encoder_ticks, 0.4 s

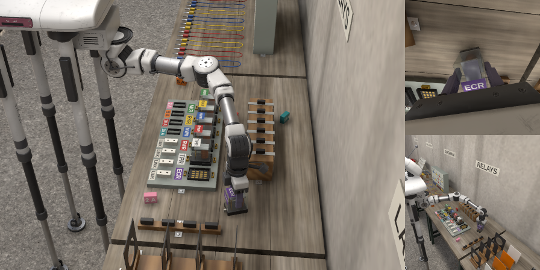R joints 10 95 102 66 80 81 86, 710 -435 56, 0 0 -100, 31 -95 0, 54. Torso joints 672. Base. Camera 731 -1653 1312, -8 77 -63, 100 10 -1
2166,3133,3210,2803,2958,2972,3031,54,672,0,0,2048

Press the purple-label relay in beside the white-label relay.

2155,3147,3202,2822,2952,2981,3026,40,672,0,0,2048
